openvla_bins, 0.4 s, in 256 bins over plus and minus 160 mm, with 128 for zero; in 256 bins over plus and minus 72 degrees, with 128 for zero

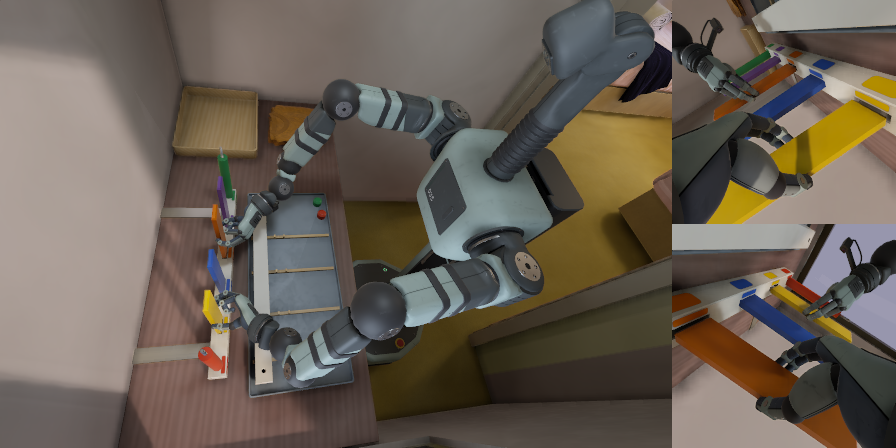R -310 24 848, -98 19 11, 11 87 -48, 39, tips 13 13 104, 20 65 105, 5 65 105, -9 36 47. L -287 216 751, -97 19 12, 11 86 -49, 39, tips 13 -12 105, 20 -64 105, 5 -64 105, -9 -36 47. Base. Camera 1727, 19 -50 -84

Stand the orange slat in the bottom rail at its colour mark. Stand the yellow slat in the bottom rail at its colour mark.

127 132 134 128 128 128 77 128 128 128 128 128 128 128 128 128 128 128 128 126 132 134 128 128 128 77 128 128 128 128 128 128 128 128 128 128 128 128 128 128 128
